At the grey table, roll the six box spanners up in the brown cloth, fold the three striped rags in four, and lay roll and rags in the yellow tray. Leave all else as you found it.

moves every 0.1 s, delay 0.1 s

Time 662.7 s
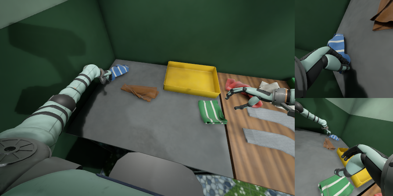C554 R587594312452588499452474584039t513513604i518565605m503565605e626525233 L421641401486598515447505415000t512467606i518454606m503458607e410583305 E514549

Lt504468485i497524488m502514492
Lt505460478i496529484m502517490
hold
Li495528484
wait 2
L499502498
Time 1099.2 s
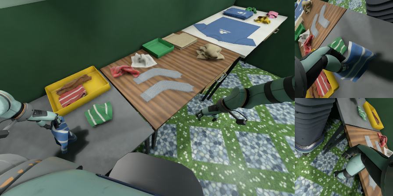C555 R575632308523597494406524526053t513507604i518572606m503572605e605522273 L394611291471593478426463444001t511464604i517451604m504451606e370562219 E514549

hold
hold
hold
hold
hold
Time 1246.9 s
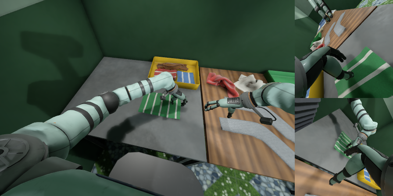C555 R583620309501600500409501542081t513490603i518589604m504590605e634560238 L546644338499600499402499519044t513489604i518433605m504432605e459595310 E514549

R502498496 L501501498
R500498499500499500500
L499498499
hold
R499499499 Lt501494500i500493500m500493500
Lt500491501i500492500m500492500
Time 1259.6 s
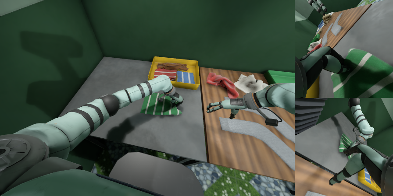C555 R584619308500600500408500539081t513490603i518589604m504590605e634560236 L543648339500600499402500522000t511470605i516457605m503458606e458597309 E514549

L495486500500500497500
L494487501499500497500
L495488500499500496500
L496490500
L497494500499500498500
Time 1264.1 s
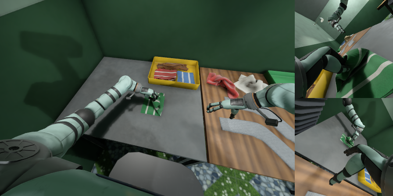C555 R585619308500600500408500539081t513490603i518589604m504590605e634560236 L511644346550586488416551519000t511470605i516457605m503458606e431609298 E514549

L495504500499500498500
L495504500499500498500
L495503500500500498500
L496502500
R499498499 L497501499
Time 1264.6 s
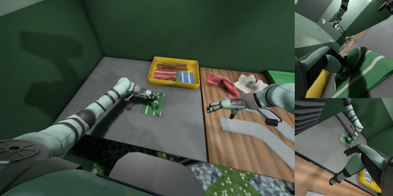C555 R585619308500600500408500539081t513490603i518589604m504590605e634560236 L508647347553584488418554519000t511470605i516457605m503458606e432610297 E514549

hold
hold
hold
Li501496501m501495500
hold
Li501495501m501495500
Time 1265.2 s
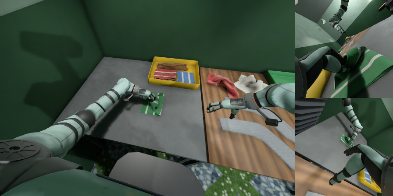C555 R585619308500600500408500539081t513490603i518589604m504590605e634560236 L508647347553584488418554519001t511468605i516454606m503454606e432610297 E514549

Li500495501m500495500
Li500495501m500495500
Lt503483492i500495501m500495500
Li500495500m500494500
Li500495500m500494500
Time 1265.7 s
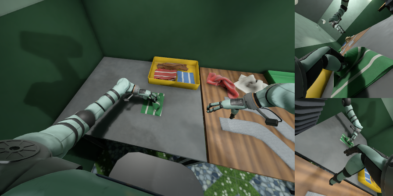C555 R585619308500600500408500539081t513490603i518589604m504590605e634560236 L508647347553584488418554519001t513456601i517442609m504442607e432610297 E514549

Li500495500m500494500
Li500495500m500493500
Li500495500m500493500
Li500495500m500493500
Li500495500m500493499
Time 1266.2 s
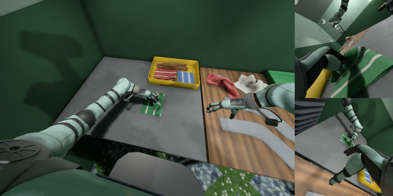C555 R585619308500600500408500539081t513490603i518589604m504590605e634560236 L508647347553584488418554519004t514450598i517435609m503431608e432610297 E514549

Li500495500m500493499
Li500495500m500493499
Li500495499m500493499
Li500496500m500493499
Li500496499m500494499
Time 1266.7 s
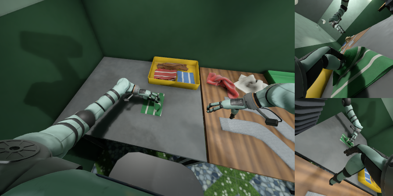C555 R585619308500600500408500539081t513490603i518589604m504590605e634560236 L508647347553584488418554519009t515446596i517428608m503421606e432610297 E514549

Li500495499
hold
Li500494499
Li500494498
Li500494498
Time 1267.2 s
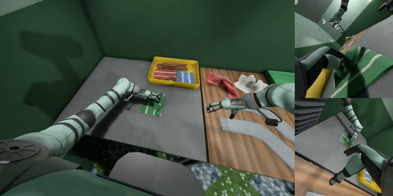C555 R585619308500600500408500539081t513490603i518589604m504590605e634560236 L508647347553584488418554519015t515446596i517421607m503416605e432610297 E514549

hold
hold
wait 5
L499497500
L498494500
L497491500500500501500
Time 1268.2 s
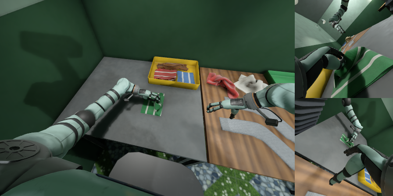C555 R585619308500600500408500539081t513490603i518589604m504590605e634560236 L508647347553584488418554519017t515446596i517416605m503416605e432610297 E514549

L496489501
L495486502501500502500
L494484504501500504500
L494483508501500506500
L495483511502500508500
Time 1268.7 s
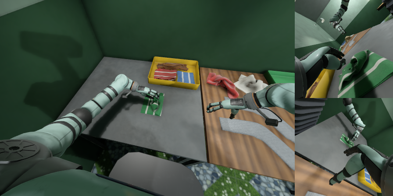C555 R585619308500600500408500539081t513490603i518589604m504590605e634560236 L506641348549586488416551519017t515446596i517416605m503416605e428607299 E514549

L495483513503500510500
L494482514503500511500
L494482513502500510500
L495484512502500509500
L496489509502500507500
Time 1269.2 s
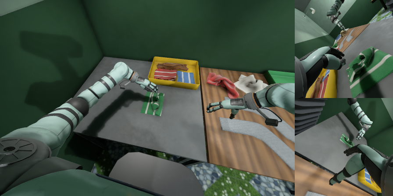C555 R585619308500600500408500539081t513490603i518589604m504590605e634560236 L502633356533594492408534521017t515446596i517416605m503416605e427598307 E514549

L497492505501500504500
L499495502500500502500
hold
hold
hold
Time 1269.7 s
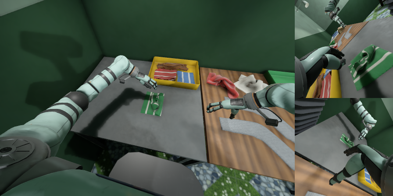C555 R585619308500600500408500539081t513490603i518589604m504590605e634560236 L501630359525597494406526521017t515446596i517416605m503416605e428594310 E514549

hold
hold
L500499498
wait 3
Rt502505501i501503499m500508498
Rt503515503
Rt502515503i501503499m500508498
Rt502515502i501503499m500508498
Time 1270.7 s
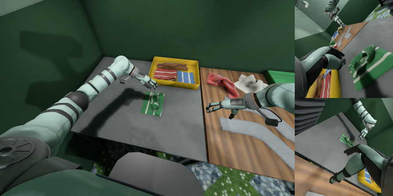C555 R585619308500600500408500539081t514495605i519591604m504595604e634560236 L501630359525597494406526521017t515446596i517416605m503416605e428594310 E514549

Rt502515501i501503499m500507498
Rt501513500i500503499m500507497
Rt501510500i500503499m500507497
Rt501508499i500503499m500507497
Rt501506498i500503498m500506497
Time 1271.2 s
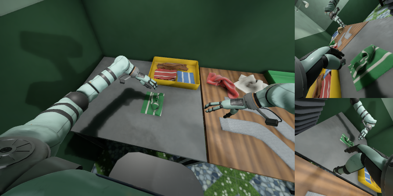C555 R585619308500600500408500539072t516516607i519595602m504606600e634560236 L501630359525597494406526521017t515446596i517416605m503416605e428594310 E514549

Rt501505498i500503498m500505497
Ri500503498m500504498
Ri501506497
R498499499t500501500i501507496m500502499
R494500501500501500500m500502499 L496497500
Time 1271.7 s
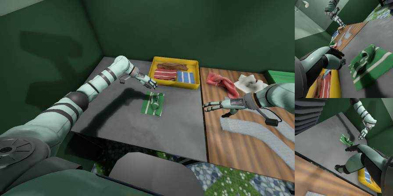C555 R585619308500600500408500539071t518523604i520600599m503614597e634560236 L501630359525597494406526521017t515446596i517416605m503416605e428594310 E514549

R488500503501502501500i500503498 L492496500501499501500
R478502505502502503500 L487494501501498502500
R469504507502503504500m500502499 L482492502500498502500
R463505509502504505500i500503498 L479491502500498502500
R460505510503505505500i500503498e491513520 L477490502500497503500
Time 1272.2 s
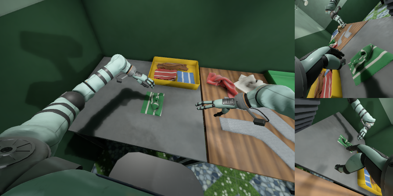C555 R575621311497600502409496542075t518524605i520605596m503616595e633563240 L496628360523597495405524519017t515446596i517416605m503416605e423593309 E514549

R459505511503505505500m500502499 L476489503500497503500
R459506511503505506500i500503498 L476489503501497503500
R461507510503505506500t500501500 L477491502501497503500
R464508509504505505500i501503498m500501500 L478492501500498503500
R467510509504506505500 L479492501500498503500
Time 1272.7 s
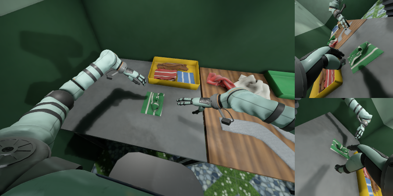C555 R551626318486599508415484551078t518524605i520609593m503619594e626574252 L482623362517598497402518513017t515446596i517416605m503416605e413588307 E514549

R470511508504506505500t500499500i501503498 L480493501500498503500
R472512508504506505500t500498500 L481494501500499503500
R472512508504506505500i500503498 L481494500501499503500
R472512508504505504500i500502498 L481494500501498502500
R473512508504505504500i500502498 L482494500500498502500
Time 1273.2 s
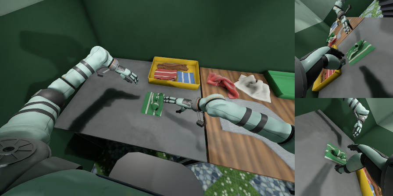C555 R533627322479596515422474557081t518523605i521612590m503620594e615581256 L469615362512599498401513511017t515446596i517416605m503416605e405580305 E514549

R476511507503505504500 L483495501500498503500
R480511506502504503500 L486495501
R484510506t500499500 L490495500500498501500
R488510506t501499500i500503498 L492496500
R490509505501500500500 L493497500500499500500
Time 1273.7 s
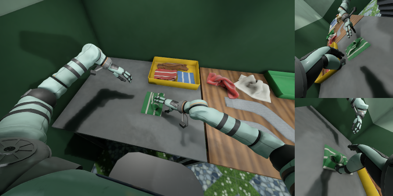C555 R519635328475594521428467562081t518522605i521613590m503620594e603595258 L460613363509600499401509507017t515446596i517416605m503416605e400576303 E514549

R491508504i500502498 L495497500500498500500
R492508504t501500500i500499500 L496497500
R493507504i500499501 L497497500
R494505504t501500500 L498498499
R495504503t502500500 L498498499
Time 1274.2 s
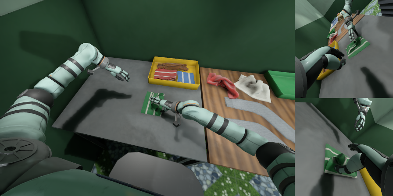C555 R515640331475594522428467561081t519521605i521614589m503620594e598597260 L457612364509600499401509505017t515446596i517416605m503416605e399576302 E514549

R496502502
R498501501t502500500 L500498499
hold
Rt501499500
hold
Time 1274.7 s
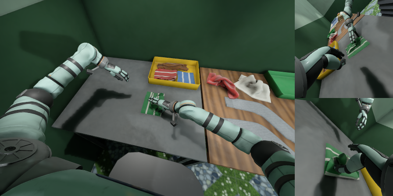C555 R513642332475594522428467561081t522521605i521614589m503620594e596598261 L456612364509600499401509505017t515446596i517416605m503416605e399576302 E514549

hold
hold
hold
L502498498
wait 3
R500498500
R499498501
R498499501
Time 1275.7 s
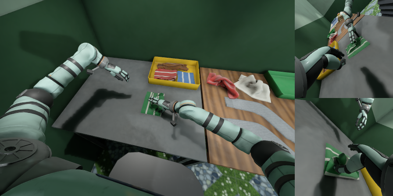C555 R513641332475594522428467561081t522521605i521614589m503620594e596598261 L457612364509600499401509505017t515446596i517416605m503416605e399576302 E514549

R497499502
R496499503
R496499504
R495499504
R495499504
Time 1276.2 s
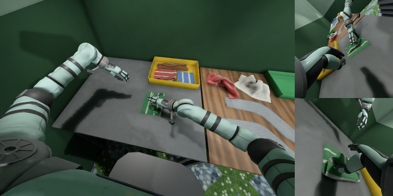C555 R511642334475594522428467561081t522520605i521614589m503620594e594598263 L457612364509600499401509505017t515446596i517416605m503416605e399576302 E514549

R496499504
R496498503
R495497503
R495497504
R496497503
